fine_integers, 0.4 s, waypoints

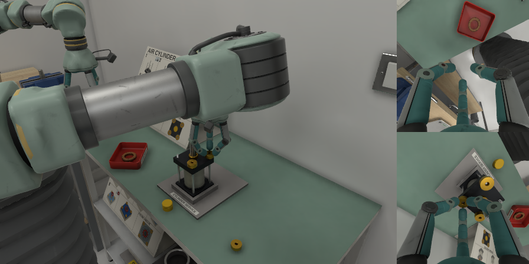R 539 -131 145, 0 0 -100, -23 97 0, 17, tips 0 -17 147, 14 8 147, -15 8 147. L 411 259 218, -1 0 -100, 0 -100 0, 34, tips 0 25 146, 21 -13 147, -22 -13 147. Base. Camera 81 -571 566, 60 63 -50, 71 -70 -3
53938,-13138,14465,3610,-31194,20,1740,0,-1656,14686,1436,829,14666,-1481,828,14678,41140,25915,21847,31378,-38,-108,3416,0,2512,14639,2149,-1251,14684,-2176,-1283,14701,0,0,0

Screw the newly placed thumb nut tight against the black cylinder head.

53901,-13115,14573,16516,-26664,-83,1672,0,-1611,14591,1310,810,14745,-1499,848,14642,41047,25943,21896,31385,-33,-93,3494,0,2491,14716,2183,-1261,14695,-2162,-1285,14706,-5,68,3
